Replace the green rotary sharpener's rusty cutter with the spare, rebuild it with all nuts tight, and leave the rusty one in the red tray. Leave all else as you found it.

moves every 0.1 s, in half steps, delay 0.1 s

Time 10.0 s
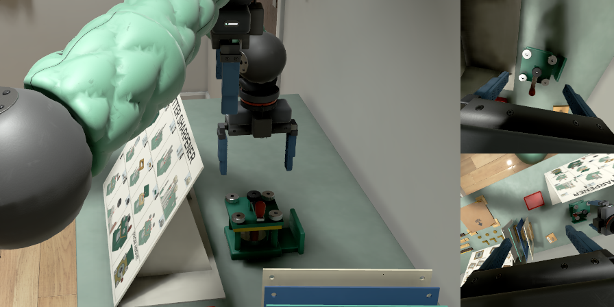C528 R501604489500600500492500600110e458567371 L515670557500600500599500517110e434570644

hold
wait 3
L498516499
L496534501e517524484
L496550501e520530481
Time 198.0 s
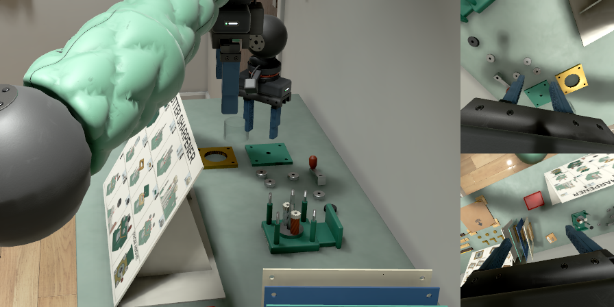C528 R501604489500600500492500600110e458567371 L520683620500600501416499554051e408595669

L517482415500462500497e554506458
L518480418500462500500e555502456
L519478416501462498496
L518480418501464498500
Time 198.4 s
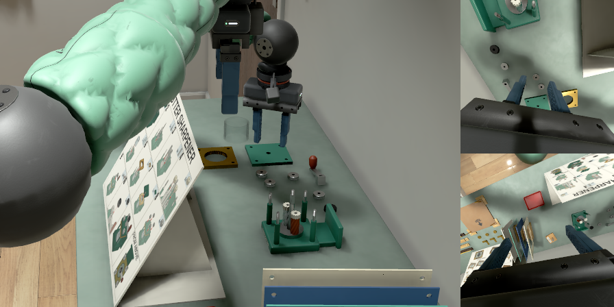C528 R501604489500600500492500600110e458567371 L525680601500600500403500526044e417594663

L517478415500464500496
L516480417500464500500e556506446
L519480416500462500497e554502445
L518480418500462500500e552500445
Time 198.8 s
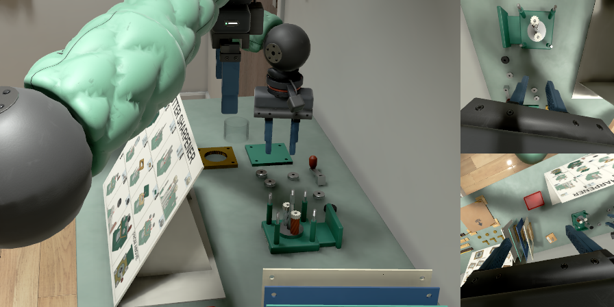C528 R501604489500600500492500600110e458567371 L529676584500600501400500500036e426594655

L515484421500464500500e553508443
L514480431501470498500e545504449
L511488443500474500496e537506455
L507492454498478499500e536508457
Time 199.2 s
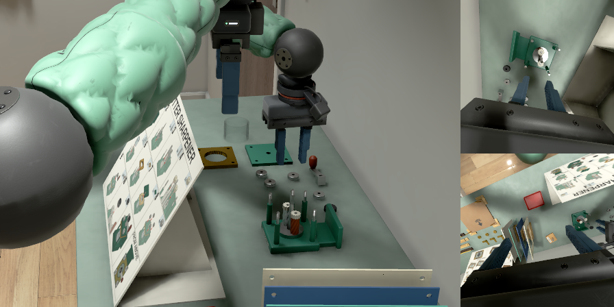C528 R501604489500600500492500600110e458567371 L533673569500600501403500475033e434593646

L506498458498482499500
L506512466501486498500
L506526473500488500500
L501536484
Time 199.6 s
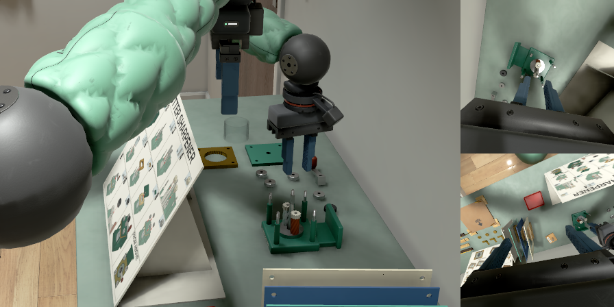C528 R501604489500600500492500600110e458567371 L534673561500600500407500463029e439593641

L499530496
L498516501501500498500
hold
hold
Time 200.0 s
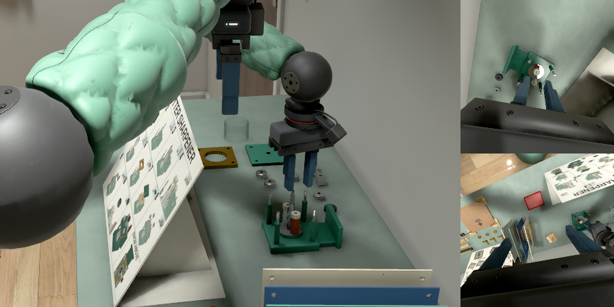C528 R501604489500600500492500600110e458567371 L535680558500600500409500459029e440597639

hold
hold
hold
L498498499
L498498501
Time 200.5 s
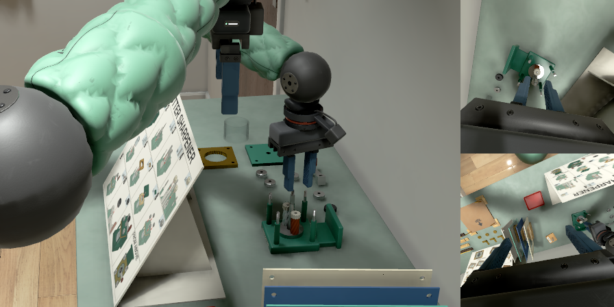C528 R501604489500600500492500600110e458567371 L535680558500600500409500459029e440597639

hold
hold
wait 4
L498512499500496500500
L498528501500492500500
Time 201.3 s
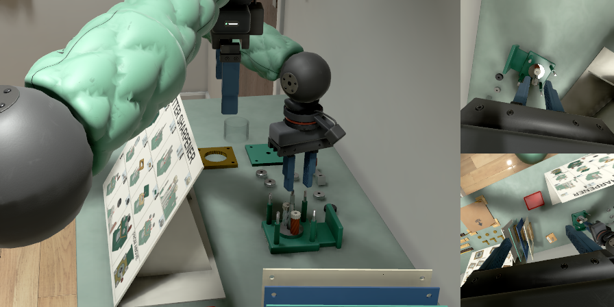C528 R501604489500600500492500600110e458567371 L535680559500600500409500459029e440597639

L496542501e515526477
L498546501500496500500
L498544499
L498538499
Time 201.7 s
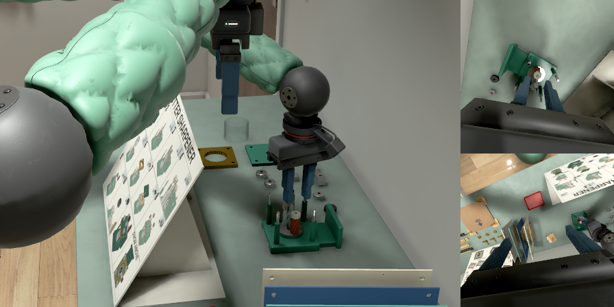C528 R501604489500600500492500600110e458567371 L535688559500600500410500455029e440600638

L498528499
L498520501
L496510499
L496502499
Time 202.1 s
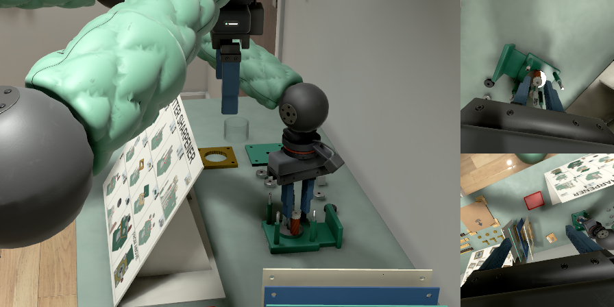C528 R501604489500600500492500600110e458567371 L535695559500600500411500455029e441604637

hold
L498496499500500500483
L498496499
hold
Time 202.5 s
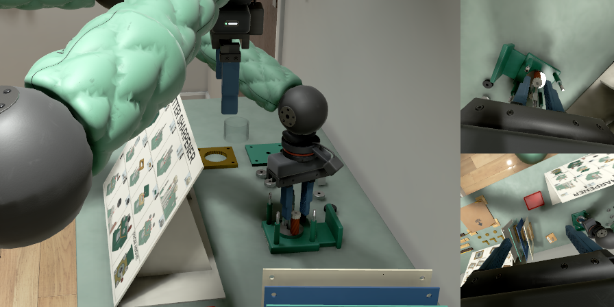C528 R501604489500600500492500600110e458567371 L535696559500600500411500455029e440605637

hold
hold
L498496499500500500493
L498496499500500500504
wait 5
L498482499
L498464499
L498440499e509478492
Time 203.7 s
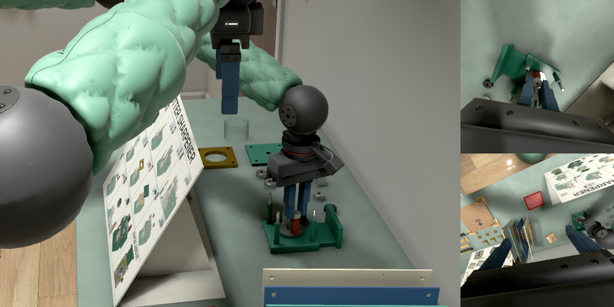C528 R501604489500600500492500600110e458567371 L535696559500600500411500455017e440604637

L498426501e508472494
L496424505500506500500e505472497
L492438512500516500500e502480501
L488462526500532500500
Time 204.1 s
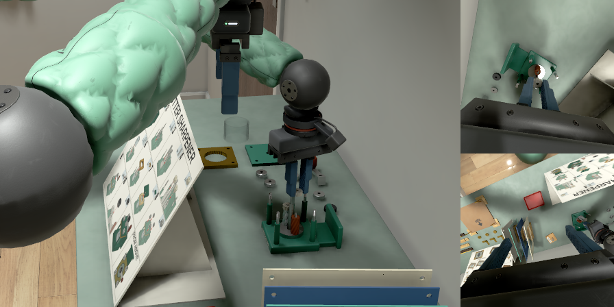C528 R501604489500600500492500600110e458567371 L535682560500600500410500456017e440598639

L484486541500546500500
L481504549500556500500
L479510554500564500500e481510521
L474518567502578501500e478508525
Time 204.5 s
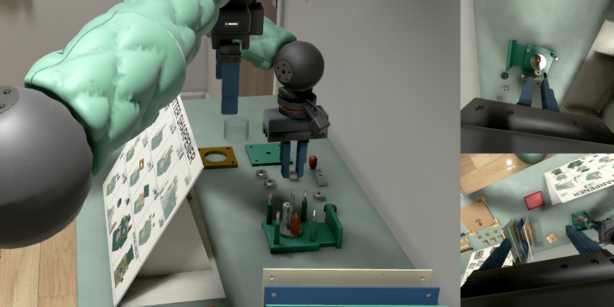C528 R501604489500600500492500600110e458567371 L533678565500600500402500480017e435596645

L468522580502594501500e464510537
L465526590500604500500e458514542
L465524588499602502500e459514538
L467524590499604502500e460510536
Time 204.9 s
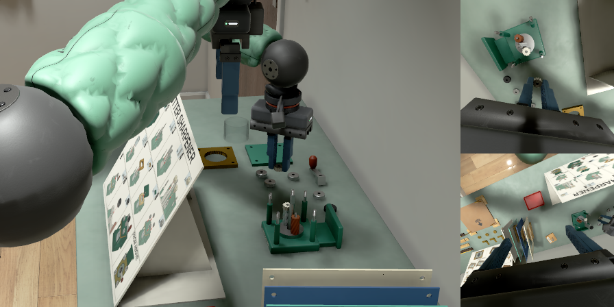C528 R501604489500600500492500600110e458567371 L527683582500600500411500546017e426596655

L467524588500606500500e464514531
L467524588502606501500e462514530
L466524586502604501500e462510528
L466526586502604501500e465512525
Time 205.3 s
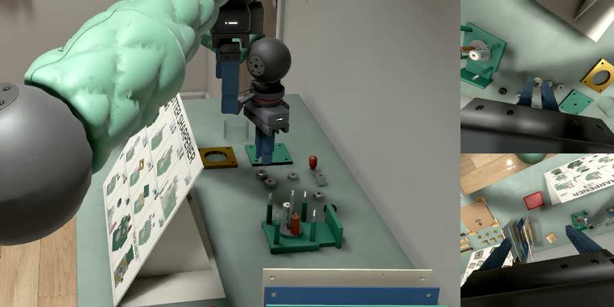C528 R501604489500600500492500600110e458567371 L520688601500600500466500594017e415597664

L468524584500600500500e466510523
L470528581500596500500e471510519
L472548573500586500500
L478562554502568501500
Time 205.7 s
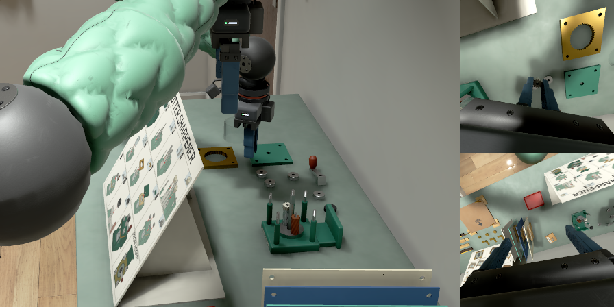C528 R501604489500600500492500600110e458567371 L514695619500600500536500593017e405598671

L486566531502542501500
L495554511
L498538499501504498500
L496520499501502498511
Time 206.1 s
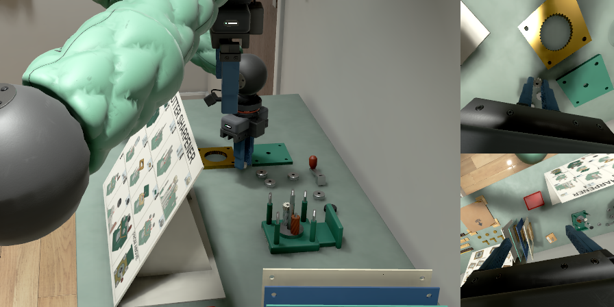C528 R501604489500600500492500600110e458567371 L511707627499600500564500577017e403603672

L496508499
hold
hold
hold
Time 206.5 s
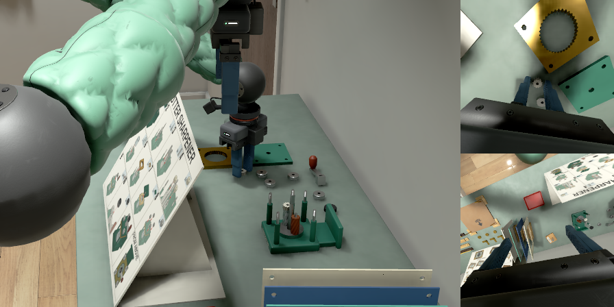C528 R501604489500600500492500600110e458567371 L511711627500600501565499576028e403604672

hold
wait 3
L499494498
hold
hold
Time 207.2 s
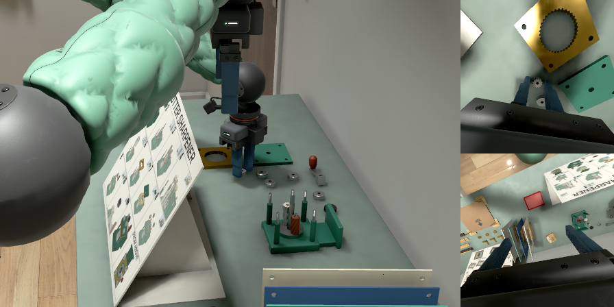C528 R501604489500600500492500600110e458567371 L511711627500600501565499576028e403604672

R498500499500504500497 L498494499
R503508509500520500500 L498480499
R508520521500542500489 L499464498e512490493
R518536539500570500500 L499450498e512484495
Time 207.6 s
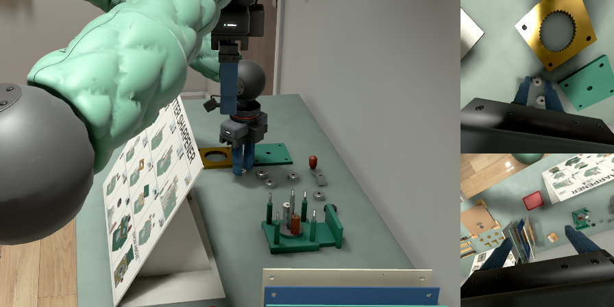C528 R501605490500600500498500600107e459567372 L511710627500600501565499576028e403604672

R522548551501594498493 L497446497e509482497
R528556559501608498500 L496456499e505492497
R528556561501612498492 L499468498
R530560561502616501500 L499482498
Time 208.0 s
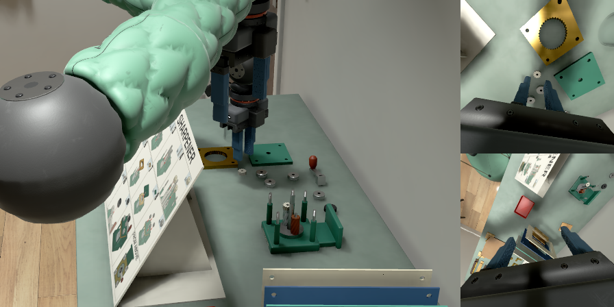C528 R507616502500600500564500577084e464569381 L511700627500600500565499576028e401599674

R528560561502614499492
R530558561501614498500e530524576
R529560563501616498492e528522580
R530556561501614498500e526522581
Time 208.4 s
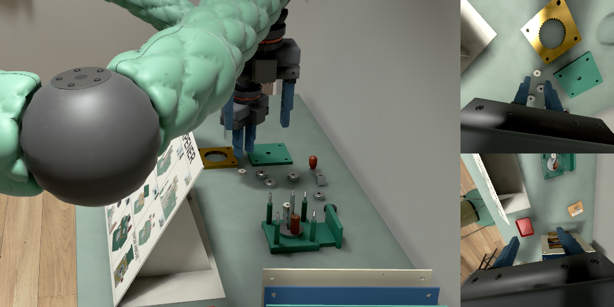C528 R514629515500600500600500507068e469572394 L511699627500600501565499576028e401599674

R528558561501614498492
R527558562501616498500
R527558562502616499493
R528556561502614499500
